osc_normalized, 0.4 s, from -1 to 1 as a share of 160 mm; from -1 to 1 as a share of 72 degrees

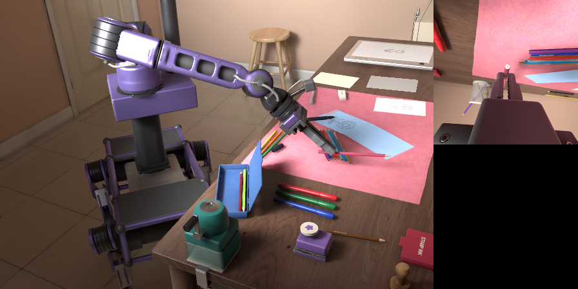R 571 388 63, 35 64 -68, -88 48 -1, 7. Camera 1414 -106 634, -84 21 -50, 28 96 -7

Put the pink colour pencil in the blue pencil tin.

[-0.058, -0.246, 0.316, 0.001, -0.002, -0.203, 0.93]
